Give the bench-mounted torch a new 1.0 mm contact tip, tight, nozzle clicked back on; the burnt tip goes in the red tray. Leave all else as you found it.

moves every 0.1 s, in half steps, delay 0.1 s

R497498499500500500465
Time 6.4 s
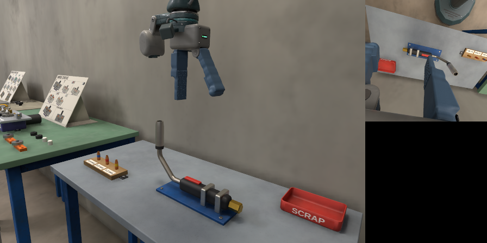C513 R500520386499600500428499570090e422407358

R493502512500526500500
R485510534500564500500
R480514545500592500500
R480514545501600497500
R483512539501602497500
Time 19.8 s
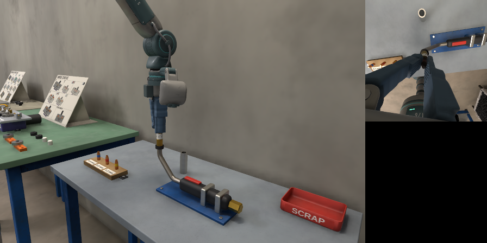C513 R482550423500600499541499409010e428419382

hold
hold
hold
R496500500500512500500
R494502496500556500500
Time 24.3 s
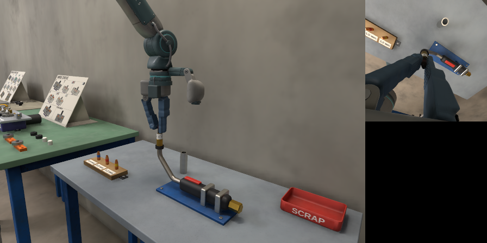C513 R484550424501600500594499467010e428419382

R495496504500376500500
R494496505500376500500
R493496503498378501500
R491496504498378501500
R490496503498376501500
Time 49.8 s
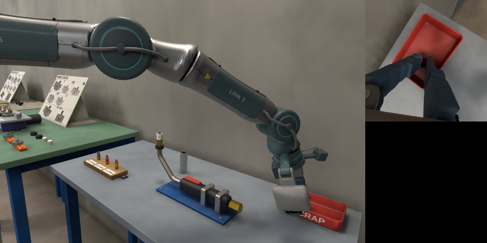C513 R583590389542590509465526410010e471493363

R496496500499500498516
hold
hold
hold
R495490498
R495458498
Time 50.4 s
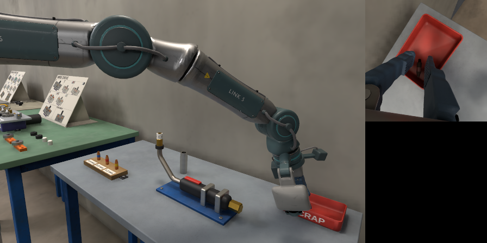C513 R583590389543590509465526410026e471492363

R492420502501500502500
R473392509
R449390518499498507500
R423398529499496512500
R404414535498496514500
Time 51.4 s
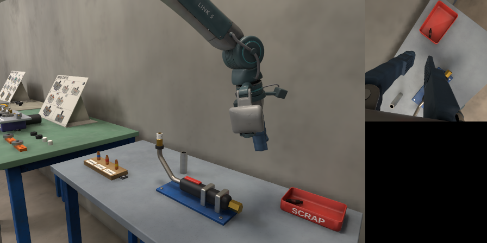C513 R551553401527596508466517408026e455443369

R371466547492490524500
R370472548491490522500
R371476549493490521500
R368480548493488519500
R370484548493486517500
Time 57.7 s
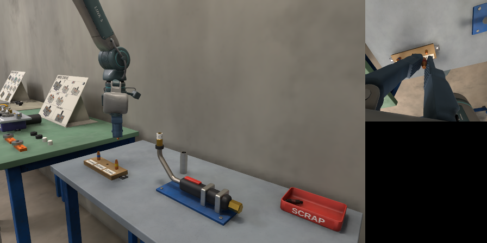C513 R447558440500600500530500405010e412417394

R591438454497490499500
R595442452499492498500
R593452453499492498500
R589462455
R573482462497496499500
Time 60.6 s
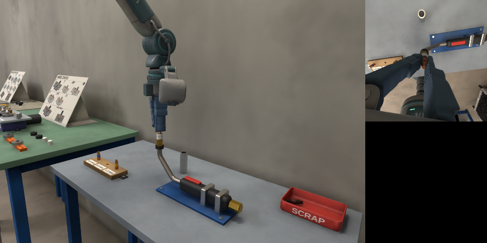C513 R483549423500600499541499409010e427419382

R493500499500600500500
R493500499502622499500
R492500502502624499500
R492500502502624499500
R494500501502624499500
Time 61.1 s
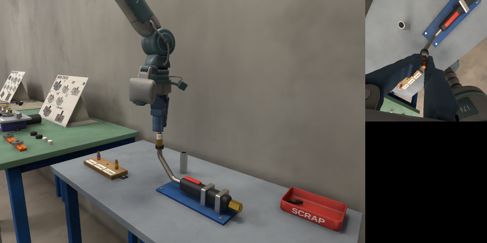C513 R482549423500600499464499407010e427418382

R495500503502624499500
R495500503502624499500
R496500502502624499500
R497500504502624499500
R497500504502624499500
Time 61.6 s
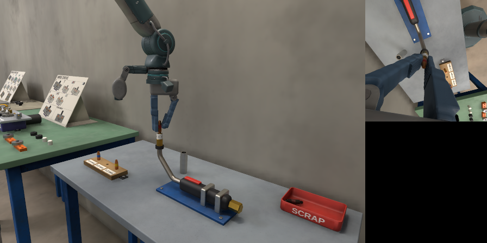C513 R481549425499600499400499492010e427419383

R499500503502624499500
R498500501502624499500
R500500500501626497500
R500500500501626497500
R501500497501624497500
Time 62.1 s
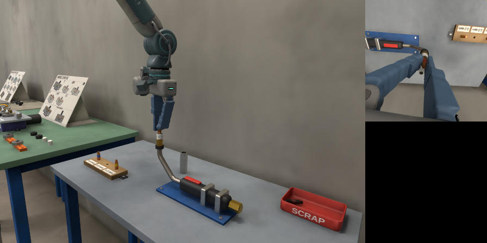C513 R482549426499600500440499580010e427419383

R501500497499624498500
R500500496499624498500
R500500496499624498500
R498500496499624498500
R497500495499624498500
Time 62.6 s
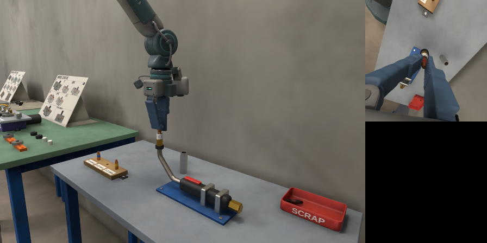C513 R483550425500600501556499583009e428419382

R497500495499624498500
R497500495500624500500
R495500494500624500500
R495500494500626500500
R494500496500616500500
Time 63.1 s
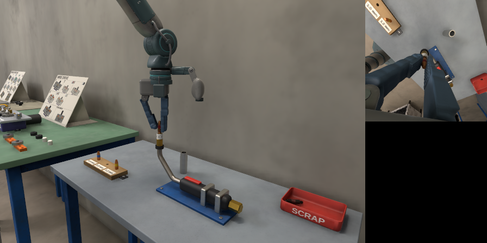C513 R484550424501600501600499497009e428419382

R495500498500574500500
R497500499500530500500
R497500499
hold
R497500499500500500512
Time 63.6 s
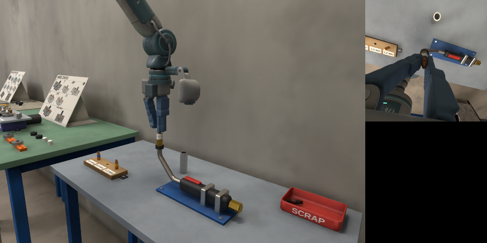C513 R483550423501600500576499435009e427419382

hold
hold
hold
R496498502500490500500
R501496502500450500500
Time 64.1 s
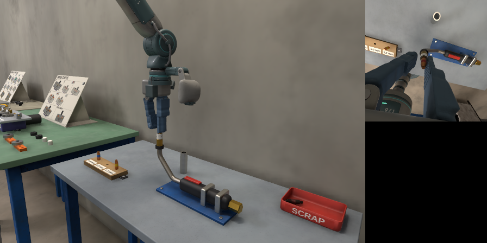C513 R483550423501600499576499435022e428419382

R504496505500404500500
R503496507500380500500
R499496507498376501500
R497496508500378500500
R495498507500378500500
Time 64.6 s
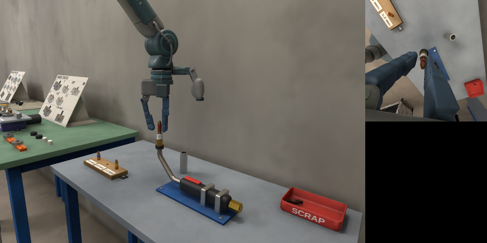C513 R484550425501600500598500520022e428420383

R494498505500376500500
R492498506500376500500
R491496504500378500500
R490496503500378500500
R488498499500376500500
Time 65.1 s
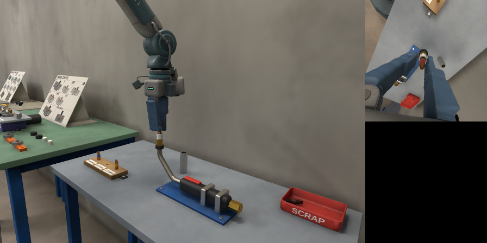C513 R483550426501600501524499597022e427420383

R489498496498376501500
R491498495498378501500
R491496495499378503500
R492498493499378503500
R494498492500378500500
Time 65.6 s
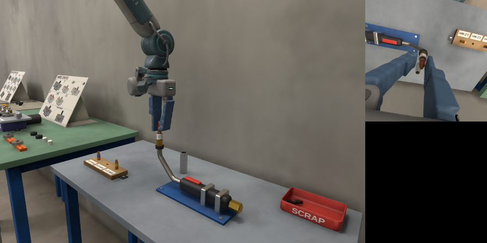C513 R480550426499600500423499564022e427419383

R496498491500376500500
R497496490500376500500
R499498489498376501500
R500498491498378501500
R503498492498378501500
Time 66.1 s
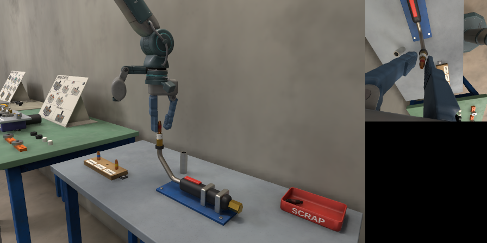C513 R480550423499600500409499458022e426418382

R504498494500378500500
R505498493499376498500
R505498496499376498500
R504496500500376500500
R506498504500386500500
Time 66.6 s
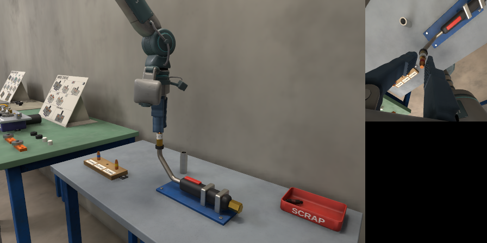C513 R482550422500600499498499400022e427418381

R504498503499428498500
R500498500499472498500
R497496499
hold
R498496501500502500479
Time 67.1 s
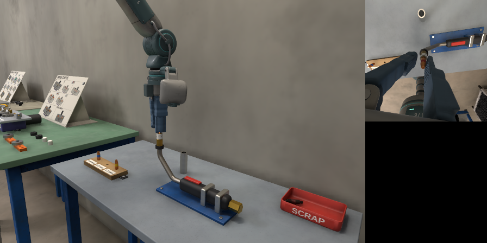C513 R483550423500600499541499409022e427419382

hold
R497498499
hold
hold
hold
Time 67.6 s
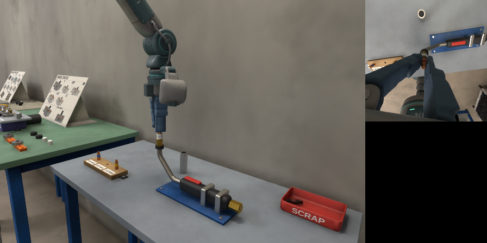C513 R483550423500600499541499409010e427419382

R498498496500508500500
R495498498500550500500
R493498499502596499500
R491498500502618499500
R492498502502622499500
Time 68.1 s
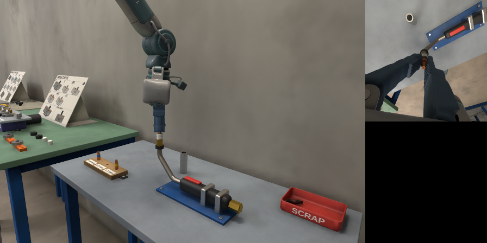C513 R482550423500600499496499400010e427419382

R492498502500622500500
R493498503502622499500
R493498503502624499500
R495498504502624499500
R495498504502622499500
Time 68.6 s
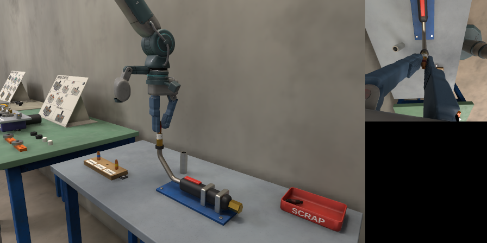C513 R481550424500600499413499450010e427419382

R497498504502622499500
R497498504502624499500
R499498503502624499500
R501498502501624497500
R501498502501624497500
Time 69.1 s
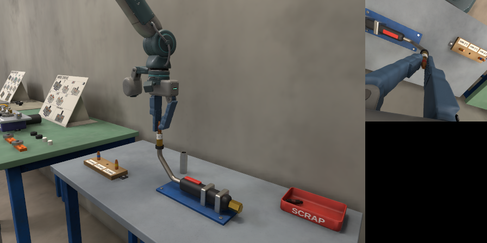C513 R481550425498600500424499565010e427419383

R503498501501622497500
R502498499501622497500
R502498499501624497500
R501498497501624497500
R500498496499622498500
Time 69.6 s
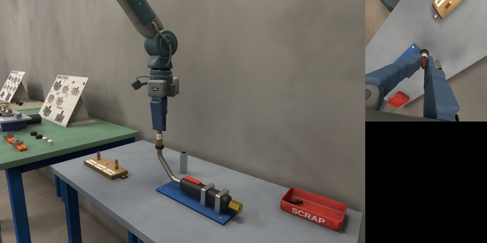C513 R483550426499600501515499599010e428420383

R500498496499622498500
R499498494499624498500
R499498494499624498500
R497498493499622498500
R497498493499622498500
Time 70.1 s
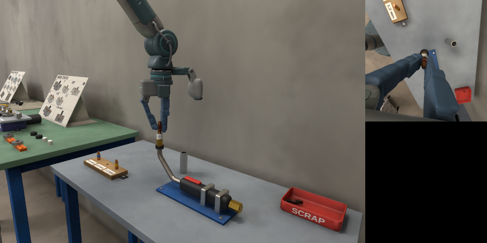C513 R484550424500600501598499518010e428419382

R495498494498624501500
R495498494498616501500
R494498496500574500500
hold
hold
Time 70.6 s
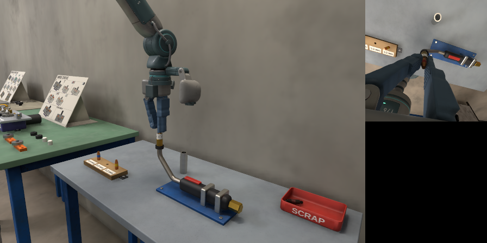C513 R483550423501600500577500436010e428419382

hold
R497498499498500501511
hold
hold
hold
hold
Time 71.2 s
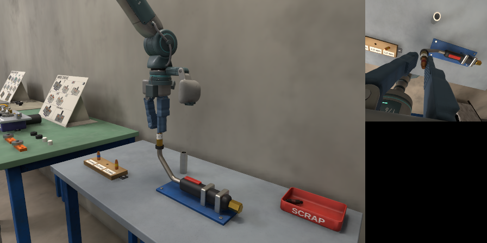C513 R483550423500600499576500435020e428419382

hold
R498498501500472500500
R504498503500424500500
R504498505500390500500
R502498508500378500500
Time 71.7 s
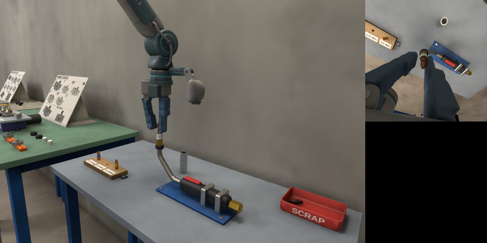C513 R484550424500600499594500465021e428420382

R497496508500376500500
R497496508500376500500
R495496507500378500500
R492498506500378500500
R491498504500376500500
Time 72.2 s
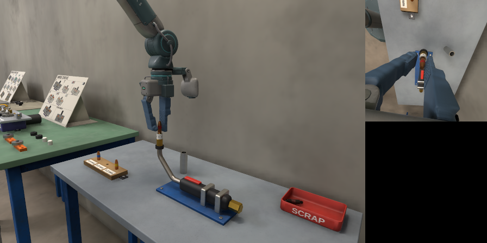C513 R484550426500600500572500569021e428420383

R490498503501376502500
R489498501501378502500
R490498498500378500500
R489496496500378500500
R490496494500376500500
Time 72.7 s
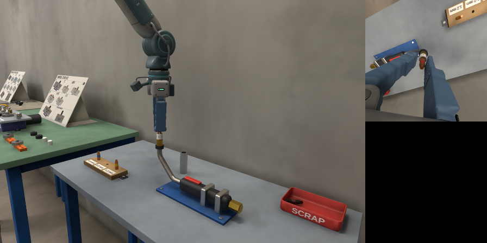C513 R482550426500600501480499598021e427419383

R492498493498376501500
R494498492498378501500
R494498492498378501500
R496496491498378501500
R497498490498376501500
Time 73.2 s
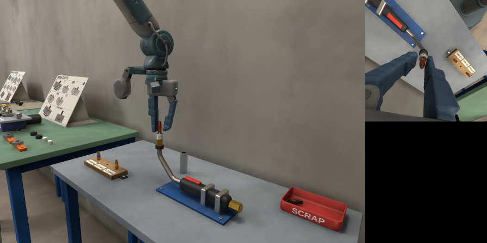C513 R480550425500600500403500524021e426419383

R500498491498376501500
R502498490500378500500
R503498492500378500500
R505498493498376501500
R507498497498376501500
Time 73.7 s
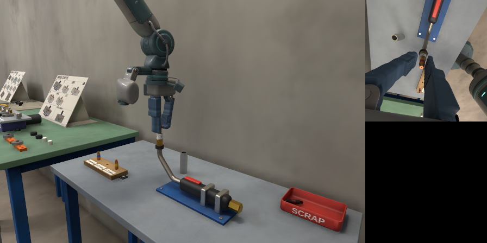C513 R481550422500600500445500416021e427418382

R506498499500378500500
R505496502500378500500
R504496503499404498500
R501496502499450498500
hold
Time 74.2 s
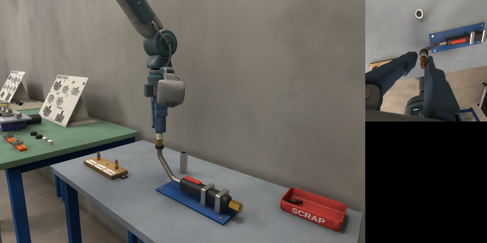C513 R483550423500600499540499408021e428419382

hold
R497498499
R497498499500502500479
hold
hold
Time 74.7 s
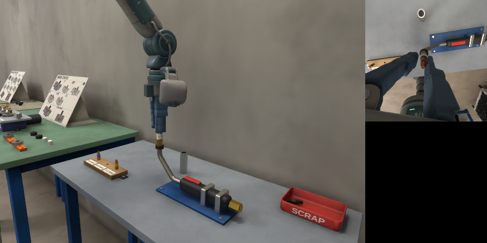C513 R483550423500600499541499409013e428419382

hold
hold
hold
R499498498502526499500
R495498498502574499500
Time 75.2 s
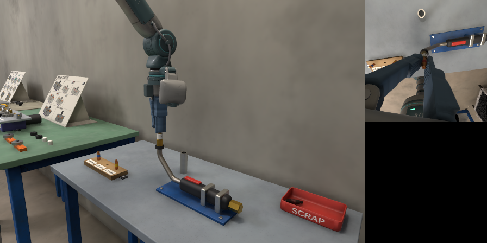C513 R483550423500600499539499408010e428419382

R493498499502610499500
R493498499502622499500
R494498501502622499500
R494498501502624499500
R495498503502624499500
